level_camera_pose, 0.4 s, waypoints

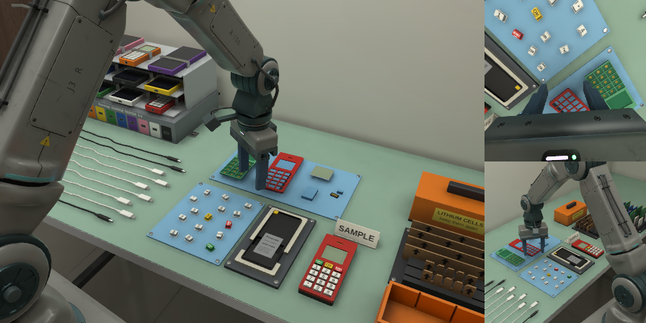R 22 539 734, -1 100 -1, -47 0 88, 61. Base. Camera 588, 0 57 82, 100 0 0
R505635433499600499453500588061 B500500500

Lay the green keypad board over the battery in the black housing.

R501637457499600500414499551061
